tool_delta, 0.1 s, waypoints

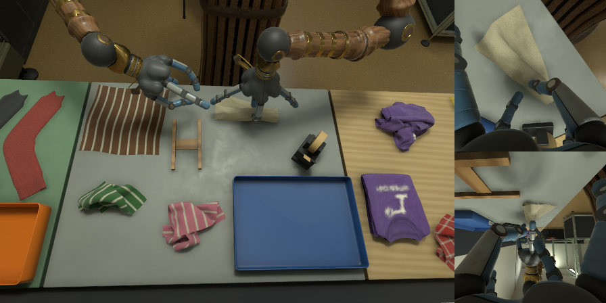R -70 671 471, 79 61 0, 43 -55 71, 25, tips 0 -23 179, 139 0 161, 0 22 179, -139 0 161. L 149 742 479, 0 100 0, 0 0 100, 25, tips 0 8 177, 148 0 156, 0 -37 179, -146 0 157. Base. Camera 800, 6 93 37, 100 -7 0

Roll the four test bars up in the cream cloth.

R500500500499500500499t500501499i501500499m500499499r499500499 L490500490499500500499t500500500i500500500m500500500r500500500 B500499500
